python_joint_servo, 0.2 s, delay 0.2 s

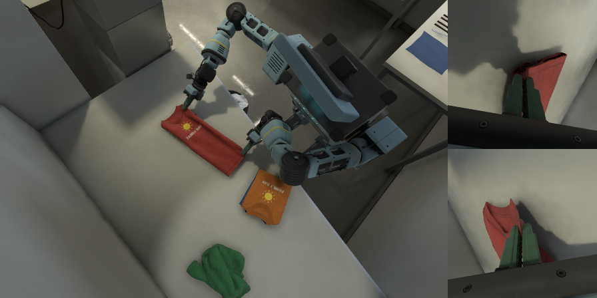R joints -41 95 51 117 45 -29 -44, 533 -419 32, 71 14 -69, -68 -15 -72, 4. L joints 128 -11 -115 113 53 -99 51, 412 -55 30, 70 13 -70, 69 14 71, 4. Torso joints 315. Base. Camera 817 219 1117, -28 -29 -92, -83 55 8
right.servo_j([-0.715, 1.655, 0.882, 2.051, 0.791, -0.512, -0.766])
right.gripper.move(0.004)
left.servo_j([2.226, -0.194, -2.005, 1.979, 0.929, -1.731, 0.888])
left.gripper.move(0.004)
torso.move(0.315)
base.move(0.000, 0.000, 0.000)

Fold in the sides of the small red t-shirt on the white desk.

right.servo_j([-0.719, 1.622, 0.875, 2.072, 0.761, -0.499, -0.758])
right.gripper.move(0.000)
left.servo_j([2.216, -0.209, -2.014, 1.987, 0.918, -1.749, 0.914])
left.gripper.move(0.000)
